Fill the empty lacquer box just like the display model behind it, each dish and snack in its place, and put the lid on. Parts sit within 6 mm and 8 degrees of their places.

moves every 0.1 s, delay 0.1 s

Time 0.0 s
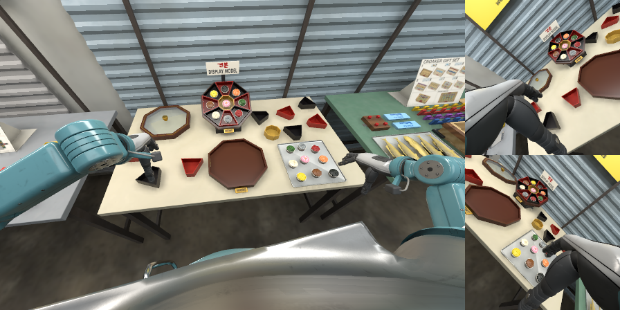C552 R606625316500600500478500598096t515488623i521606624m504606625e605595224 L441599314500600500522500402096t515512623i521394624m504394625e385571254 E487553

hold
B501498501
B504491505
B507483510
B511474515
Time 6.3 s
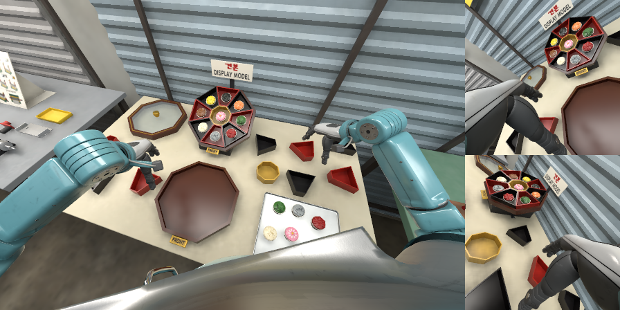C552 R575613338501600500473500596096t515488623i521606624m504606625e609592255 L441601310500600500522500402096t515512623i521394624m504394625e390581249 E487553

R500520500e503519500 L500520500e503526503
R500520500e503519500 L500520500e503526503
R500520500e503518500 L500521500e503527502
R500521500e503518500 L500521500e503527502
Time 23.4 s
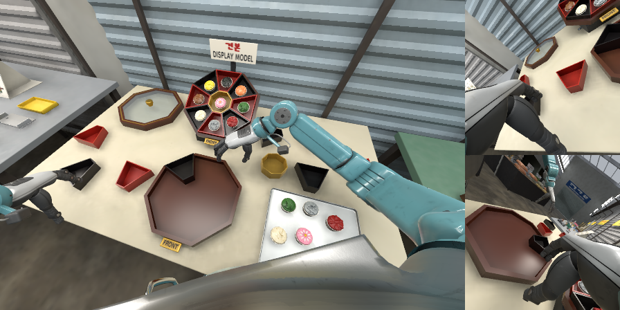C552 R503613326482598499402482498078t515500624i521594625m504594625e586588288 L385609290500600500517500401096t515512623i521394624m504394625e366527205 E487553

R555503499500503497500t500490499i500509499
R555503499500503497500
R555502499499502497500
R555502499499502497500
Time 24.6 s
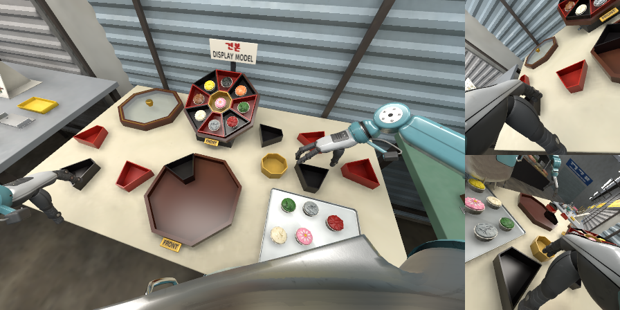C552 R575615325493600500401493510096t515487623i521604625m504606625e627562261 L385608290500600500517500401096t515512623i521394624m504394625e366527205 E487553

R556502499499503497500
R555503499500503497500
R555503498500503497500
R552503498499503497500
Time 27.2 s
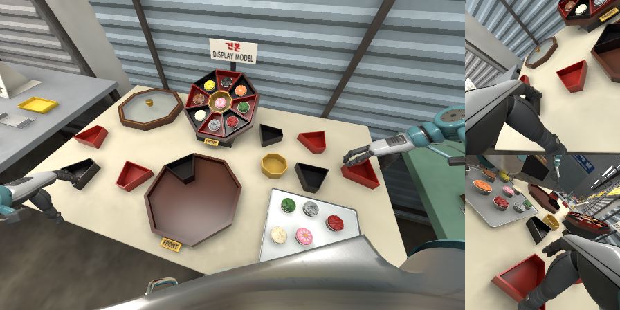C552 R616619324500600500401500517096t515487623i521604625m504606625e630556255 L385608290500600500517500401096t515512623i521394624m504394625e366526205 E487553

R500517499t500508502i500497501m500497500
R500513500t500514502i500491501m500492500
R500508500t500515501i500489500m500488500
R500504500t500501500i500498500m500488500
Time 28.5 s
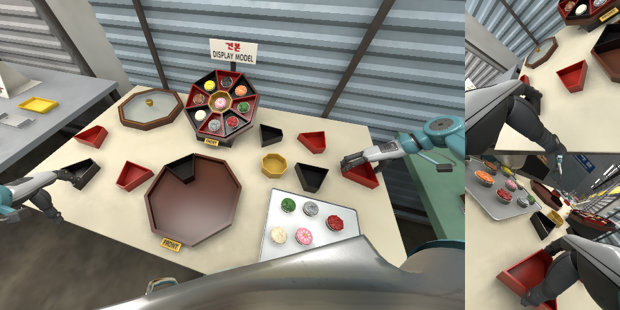C552 R616626323500600500401500517087t515497625i521599626m504599625e628561256 L385609290500600500517500401096t515512623i521394624m504394625e367527205 E487553

R500489500e500503498
R499478500
R499470500
R494468498
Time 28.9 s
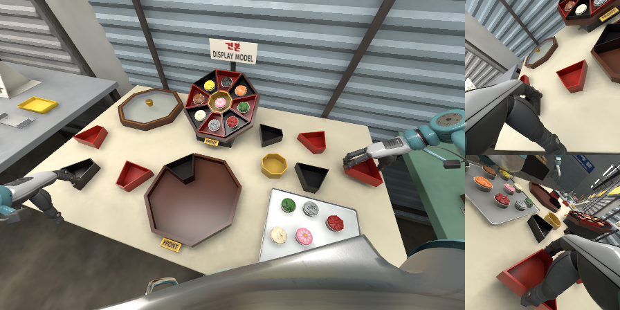C552 R616620323500600500402500517087t515497625i521599626m504599625e628562255 L385608290500600500517500401096t515512623i521394624m504394625e366527205 E487553

R479474496
R464483492499501500500
R454492490499502500500
R450498489
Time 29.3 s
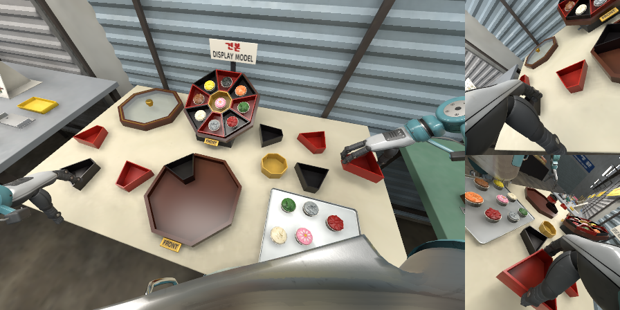C552 R605610321500600500402500518087t515497625i521599626m504599625e630561251 L385608290500600500517500401096t515512623i521394624m504394625e366527205 E487553

R449500489500501501500e499506493
R448501489500502501500e500502496
R448501489
R448501489500501501500
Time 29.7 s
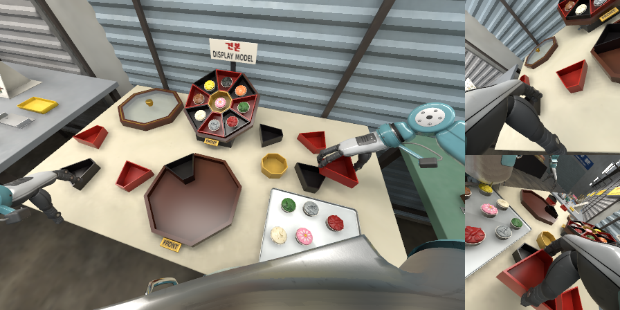C552 R583610316500600499402501521087t515497625i521599626m504599625e629563248 L385608290500600500517500401096t515512623i521394624m504394625e366527205 E487553

R448501490500502501500
R447501490
R447501489501501501500
R449501489501501501500e492507522
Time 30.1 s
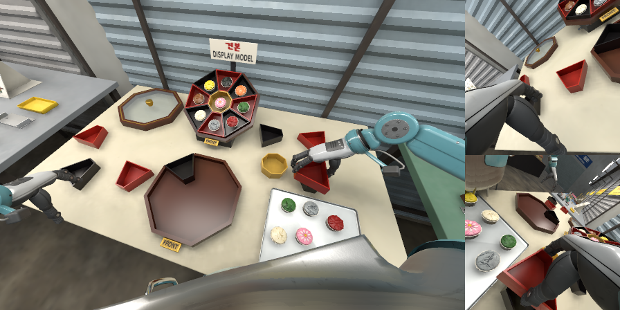C552 R560611312501600499403501523087t515497625i521599626m504599625e629560253 L385608290500600500517500401096t515512623i521394624m504394625e366526205 E487553

R449501489500502501500e482531521
R447501490
R447501490500501501500
R448500490500502501500
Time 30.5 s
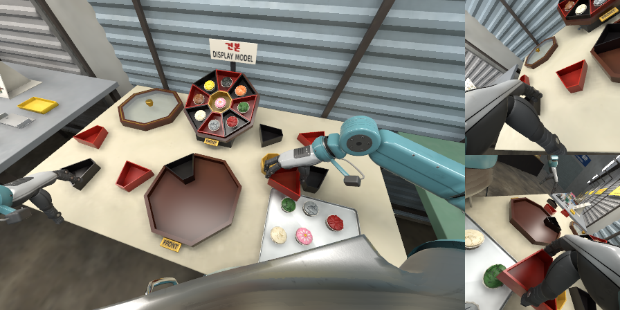C552 R538611307500600499403500525087t515497625i521599626m504599625e622571263 L385609290500600500517500401096t515512623i521394624m504394625e366527205 E487553

R448500489
R448500489501501500500
R448501489501501500500
R448501489500502500500
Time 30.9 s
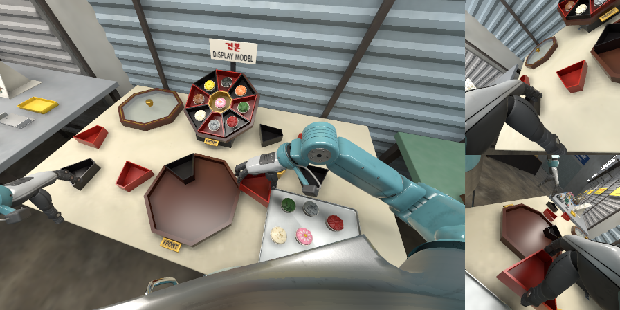C552 R515611302500600500404500527087t515497625i521599626m504599625e604587273 L385608290500600500517500401096t515512623i521394624m504394625e366527205 E487553

R449500489
R453500490500501501500
R464500492
R477500494
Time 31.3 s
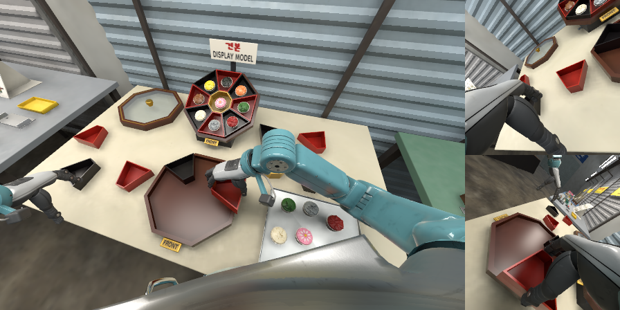C552 R494612298500600499404500529087t515497625i521599626m504599625e582596280 L385609290500600500517500401096t515512623i521394624m504394625e367527205 E487553

R487500497
R494500499
R498500499500501500500
R499500500
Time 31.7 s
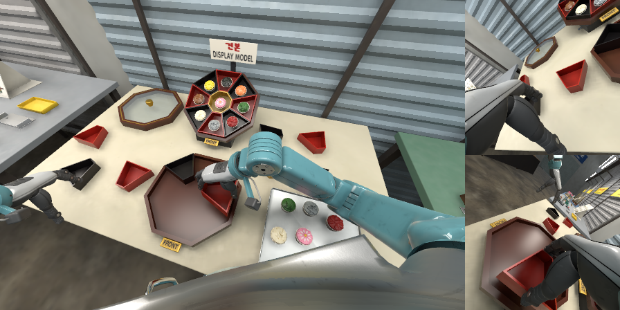C552 R489612297500600500404500529087t515497625i521599626m504599625e575598282 L385609290500600500517500401096t515512623i521394624m504394625e366527205 E487553

hold
hold
R500500500
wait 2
R500505499501499500500
R501510499
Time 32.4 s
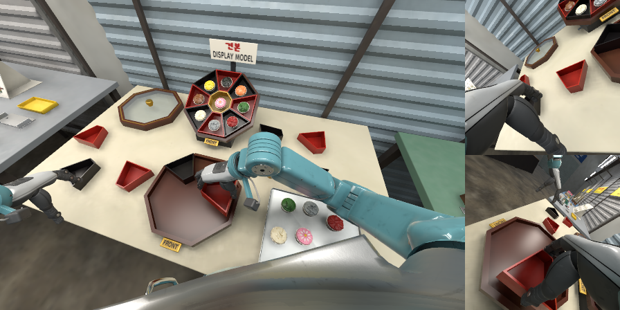C552 R489612297500600500405500530087t515497625i521599626m504599625e575598282 L385608290500600500517500401096t515512623i521394624m504394625e366527205 E487553

R501511500501500500500
R501511500
R500511500
R500511500
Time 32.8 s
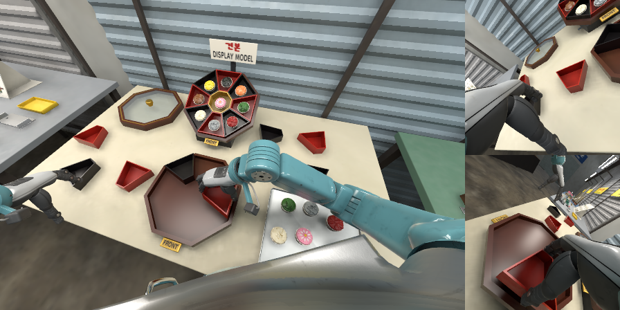C552 R489617297500600501404500530087t515497625i521599626m504599625e577599279 L385609290500600500517500401096t515512623i521394624m504394625e366527205 E487553

R500511500
R501511500
R501511499
R501510499t501524501i500484502m500492501
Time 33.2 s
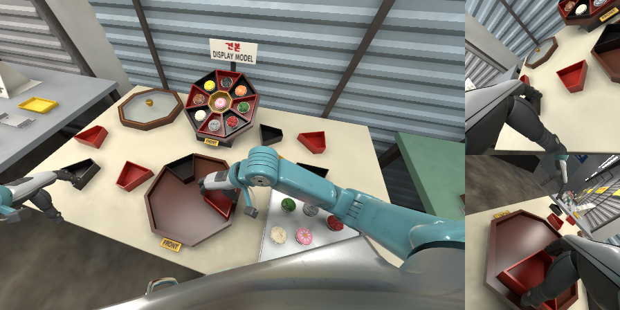C552 R489622297500600501404499530087t515497625i521599626m504599625e578600277 L385609290500600500517500401096t515512623i521394624m504394625e366527205 E487553

R501506500t500508501i500494501m500497500
Rt500499500i500501500m500501500
Rt500499500i500501500m500501500
Rt500499500i500501500m500502500
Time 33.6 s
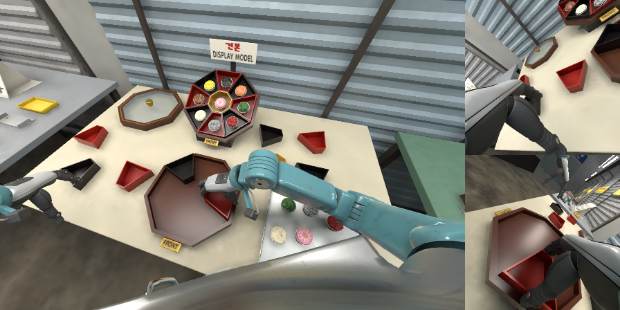C552 R490624297500600501404499530091t515494624i521601625m504600625e579601276 L385609290500600500517500401096t515512623i521394624m504394625e366527205 E487553

Rt500499500i500501500m500502500
Rt500495499i500503499m500505500
Rt500495499i500504499m500504500
hold
Ri500501500
hold
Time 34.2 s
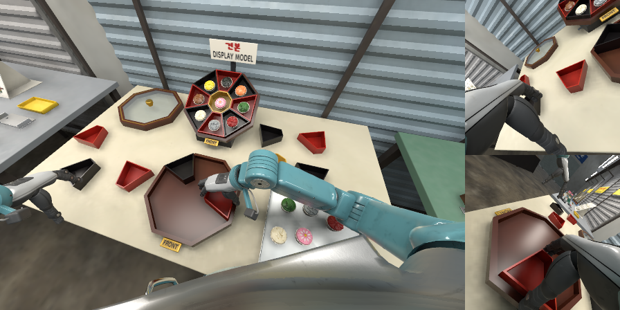C552 R490624297500600501404499530096t515489623i521606624m504605625e579600276 L385609290500600500517500401096t515512623i521394624m504394625e366527205 E487553

hold
hold
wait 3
R500489500
R501477501e493497508
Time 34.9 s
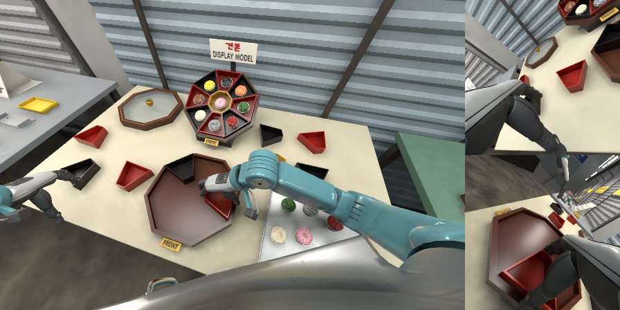C552 R490624297500600501404500530096t515488623i521605624m504605625e579600276 L385609290500600500517500401096t515512623i521394624m504394625e366527205 E487553

R506470504500499500500
R515471509
R529483519500498499500t500499500m500501500
R540496527499496499500
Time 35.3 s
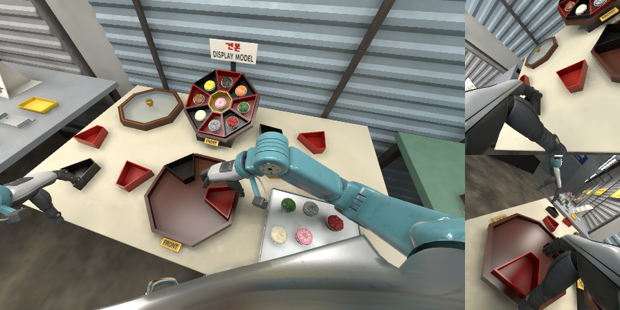C552 R494612300500600501404499528096t515488623i521605624m504605625e579598280 L385609290500600500517500401096t515512623i521394624m504394625e367527205 E487553

R544502532499496500500
R544504534500496500500
R543504536500495500500
R541504538500495500500
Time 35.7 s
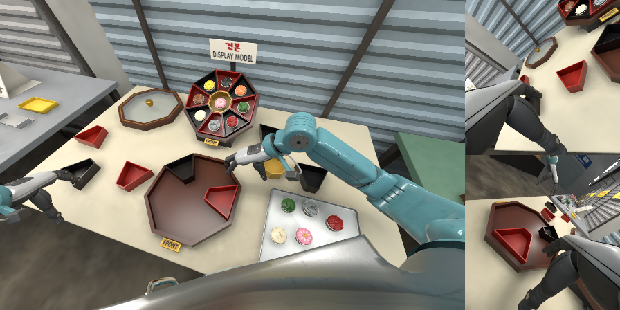C552 R511612311500600501403500523096t515487623i521605624m504606625e595589280 L385609290500600500517500401096t515512623i521394624m504394625e366527205 E487553

R539504541500496500500
R536504543500496500500e506490505
R533503545500495500500
R529504546500494500500
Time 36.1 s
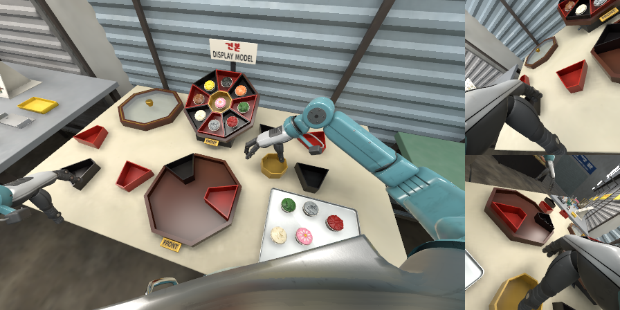C552 R530614331499600500401499515096t515487623i521605624m504606625e603583281 L385608290500600500517500401096t515512623i521394624m504394625e366527205 E487553

R525504549500495499500
R522504551500495499500
R517505553500495499500
R512505552501495499500
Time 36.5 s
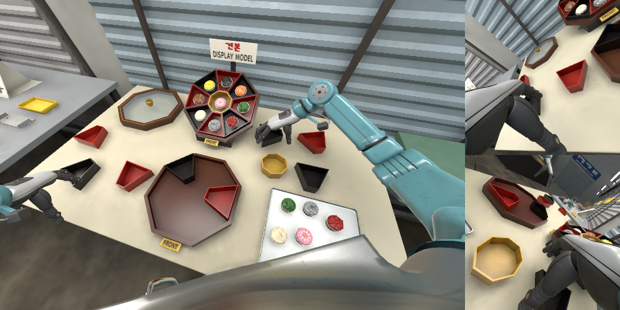C552 R540616353499600499400499507096t515487623i521605624m504606625e597579290 L385608290500600500517500401096t515512623i521394624m504394625e366527205 E487553

R506503542501495499500
R503502529 L500500500
R501501517501499499500
R501501509501499499500
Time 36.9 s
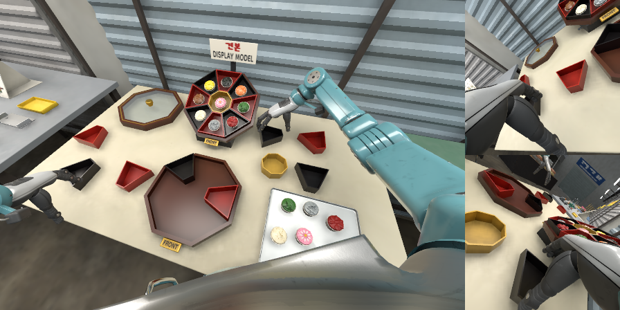C552 R543617368499600499400499501096t515487623i521605624m504606625e583571303 L385608290500600500517500401096t515512623i521394624m504394625e367527205 E487553

hold
R500500502
hold
hold
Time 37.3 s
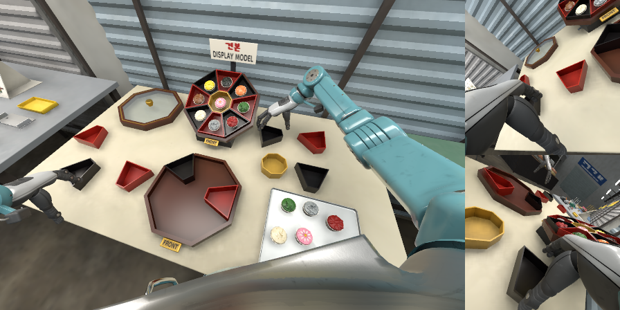C552 R543617370499600500400499501096t515487623i521605624m504606625e580569305 L385608290500600500517500401096t515512623i521394624m504394625e366527205 E487553

hold
R500508501
R499515502
R499518502
R500517501t500503501i500498501m500497500
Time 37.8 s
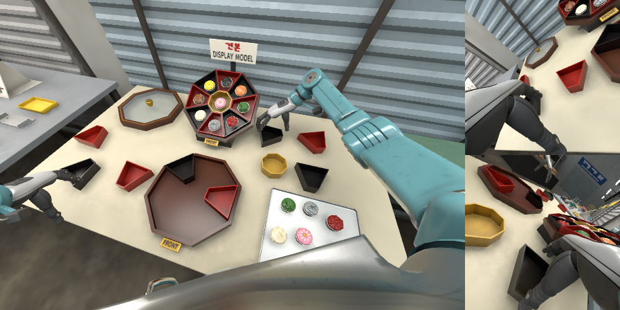C552 R543620371499600500400499501096t515487623i521605624m504606625e578569305 L385608290500600500517500401096t515512623i521394624m504394625e366527205 E487553

R500513500t500508501i500492501m500491500
R500508500t500511501i500489501m500488500
Rt500511500i500488500m500488500
Rt500506502i500498501m501500500
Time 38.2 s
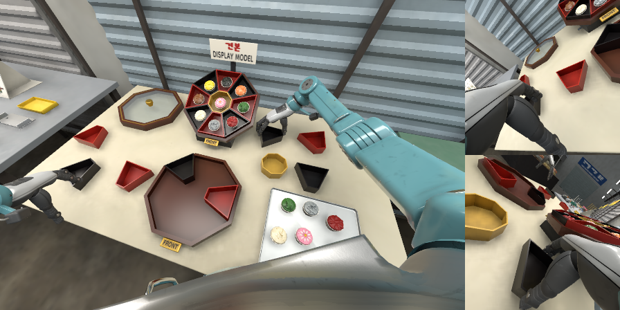C552 R543626371499600500400499501092t515493624i521600625m504600625e576570305 L385608290500600500517500401096t515512623i521394624m504394625e366527205 E487553

R500501500t500518503i499491502m500497500
Rt500531503i499483503m500492501
Rt501534501i499480502m500490500
Ri500478502m500488500
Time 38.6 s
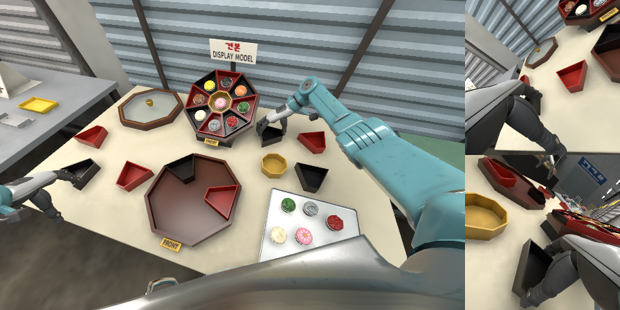C552 R543626371500600500400500501088t515496625i521599625m504599625e576570305 L385608290500600500517500401096t515512623i521394624m504394625e366527205 E487553

R500500500
R500491500
R500480500
R501470499
R501467495
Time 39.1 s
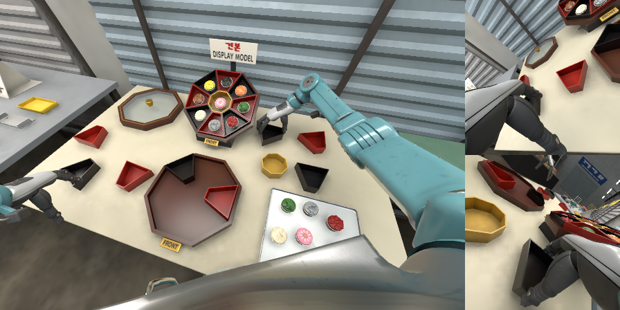C552 R543623371500600500400500501087t515497625i521599626m504599625e577569305 L385608290500600500517500401096t515512623i521394624m504394625e366527205 E487553

R506473482500498500500
R510482466499495500500
R509492454499493500500
R505499448499492501500e538514469
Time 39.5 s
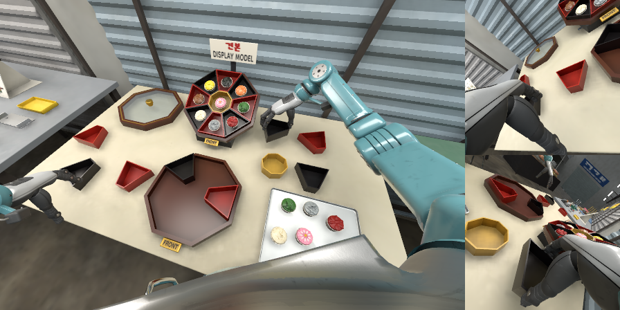C552 R545610363500600500400500497087t515497625i521599626m504599625e588571300 L385608290500600500517500401096t515512623i521394624m504394625e367527205 E487553

R496502447499492501500
R487501449499492500500
R478501452499492500500
R471502456499493501500
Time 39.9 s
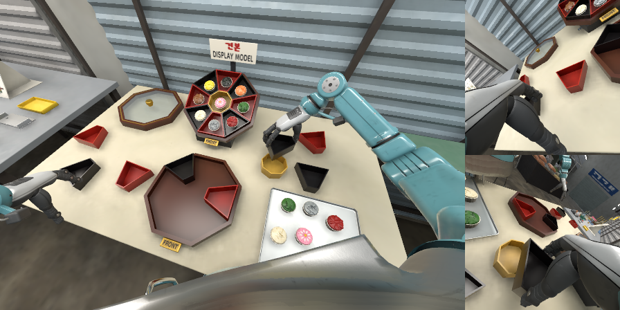C552 R544610341501600500401501486087t515497625i521599626m504599625e601576288 L385608290500600500517500401096t515512623i521394624m504394625e366527205 E487553

R464502460499493501500
R460501464499493501500
R457501468499494501500
R455501471500494501500
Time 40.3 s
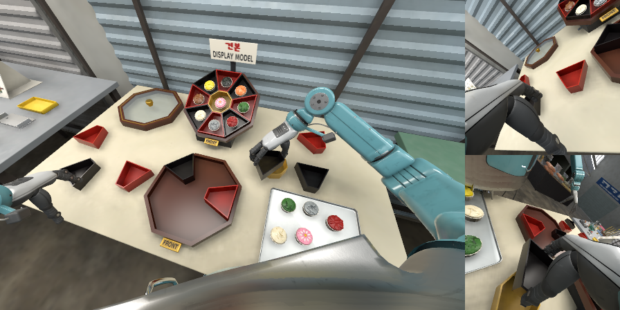C552 R529611324500600500403500476087t515497625i521599626m504599625e600581285 L385608290500600500517500401096t515512623i521394624m504394625e366527205 E487553

R453500474500495500500
R452500476500495500500
R452500478500495501500
R451501479499496501500
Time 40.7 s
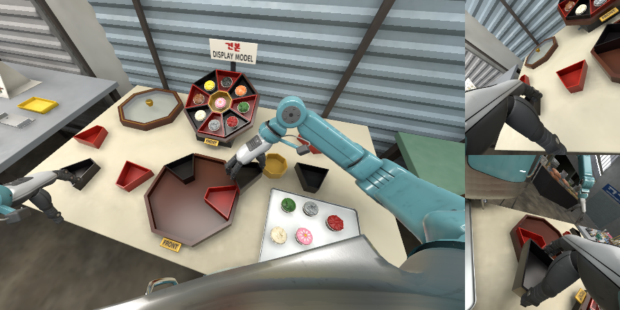C552 R509611312500600500405501468087t515497625i521599626m504599625e588586289 L385608290500600500517500401096t515512623i521394624m504394625e366527205 E487553

R450500481499496500500
R450500482500496500500
R450500484500496501500
R449500484500496501500
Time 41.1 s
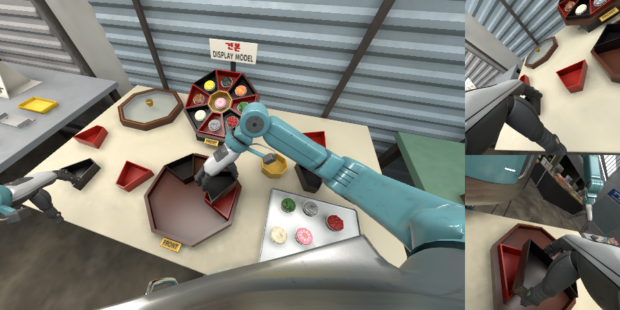C552 R490611305501600499407500463087t515497625i521599626m504599625e570589293 L385608290500600500517500401096t515512623i521394624m504394625e366527205 E487553

R449500485500496501500
R449500487501497501500
R449500488501497501500
R452500488500497501500
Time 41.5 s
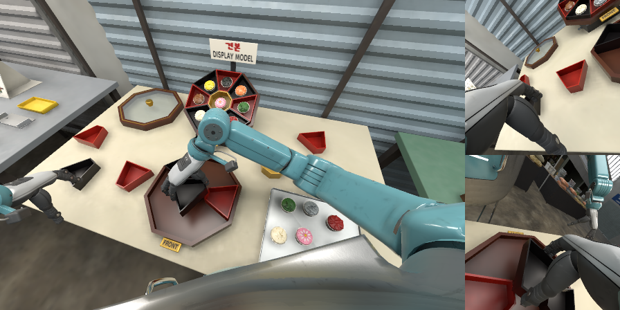C552 R466612298500600500410500457087t515497625i521599626m504599625e550588295 L385608290500600500517500401096t515512623i521394624m504394625e366527205 E487553

R463500491e468489499
R475500494500499501500e481488503
R487500497e492489506
R494500499e497492505
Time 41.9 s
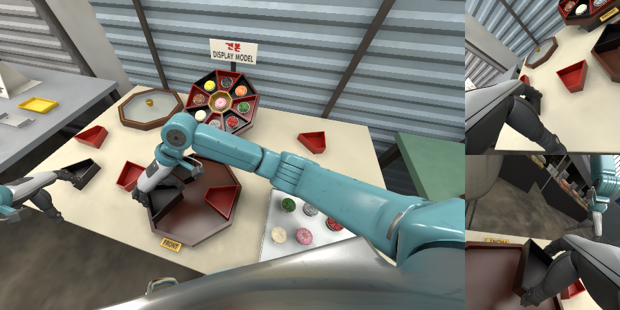C552 R449612294500600499411500454087t515497625i521599626m504599625e536584295 L385609290500600500517500401096t515512623i521394624m504394625e367527205 E487553

R497500500500500500500e500494504
Re501495505
hold
Re502496504
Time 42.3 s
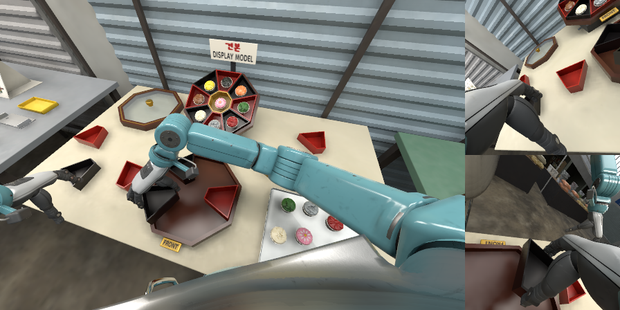C552 R447612293500600500411500454087t515497625i521599626m504599625e535580297 L385609290500600500517500401096t515512623i521394624m504394625e366527205 E487553

Rt502531500i499477501
hold
hold
hold
